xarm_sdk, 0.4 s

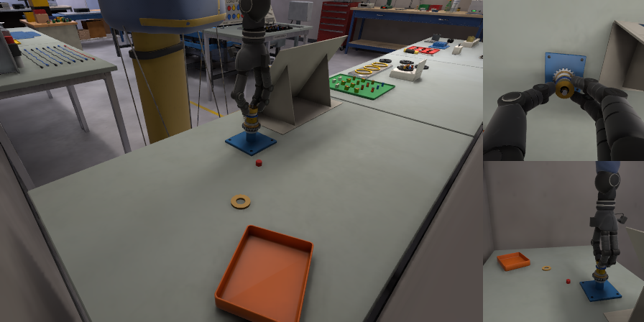R 518 -438 126, -1 0 -100, 37 93 0, 25, tips 0 -25 177, 15 23 178, -15 23 178. Base. Camera 772 -1141 425, -31 77 -55, 93 38 0
arm.set_servo_cartesian([518.0, -438.2, 125.5, -179.9, -0.4, 158.3])
arm.set_gripper_position(140)
arm.move_thumb(0.0, -24.6, 176.6)
arm.move_index(15.2, 22.9, 178.0)
arm.move_middle(-15.2, 23.2, 178.1)
base.move(0.0, 0.0, 0.0)

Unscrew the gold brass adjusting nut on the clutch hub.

arm.set_servo_cartesian([520.1, -438.1, 126.0, -180.1, -0.2, 205.1])
arm.set_gripper_position(56)
arm.move_thumb(0.0, -12.2, 172.1)
arm.move_index(15.2, 14.5, 175.3)
arm.move_middle(-15.2, 13.7, 175.2)
base.move(0.0, 0.1, 0.0)
